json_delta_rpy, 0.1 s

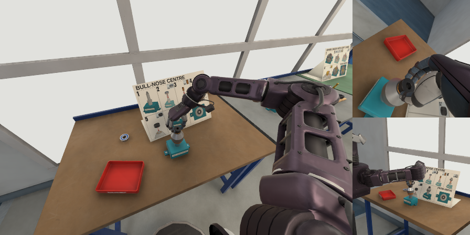R 440 -156 162, 0 0 -100, 5 100 0, 23, tips 14 22 104, 21 57 105, 5 57 105, -8 35 47, -18 34 43. Base. Camera 129 -32 526, 69 -26 -67, -36 -93 0

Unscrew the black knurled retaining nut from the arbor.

{"arm": {"position": {"x": -0.3, "y": 0.3, "z": 0.0}, "rotation": {"roll": 0.0, "pitch": 0.1, "yaw": 11.1}, "grip": 0.11}}
